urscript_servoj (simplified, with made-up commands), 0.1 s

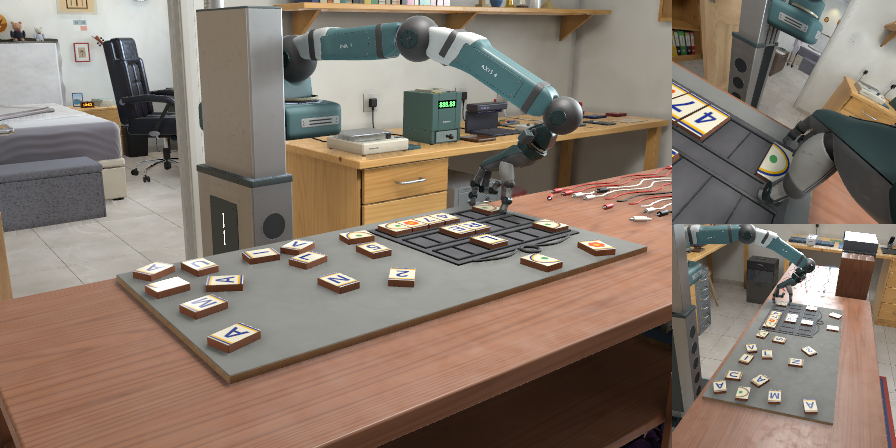R joints 71 76 45 100 -152, 206 -508 36, -30 2 -95, 5 100 0, 48, tips 15 4 125, 15 89 125, 7 44 74. Torso joints 690. Base. Camera -915 -1414 384, 59 76 -27, 79 -62 -1
servoj([1.2358, 1.3275, 0.7817, 1.7390, -2.6534])
rq_move(128)
set_thumb([0.015, 0.004, 0.125])
set_index([0.015, 0.089, 0.125])
set_middle([0.007, 0.044, 0.074])
set_torso([0.690])
set_base([0.000, 0.000, 0.0000])

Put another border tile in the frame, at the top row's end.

servoj([1.2463, 1.2934, 0.8049, 1.7174, -2.5965])
rq_move(130)
set_middle([0.007, 0.044, 0.075])
set_base([0.000, 0.000, 0.0002])
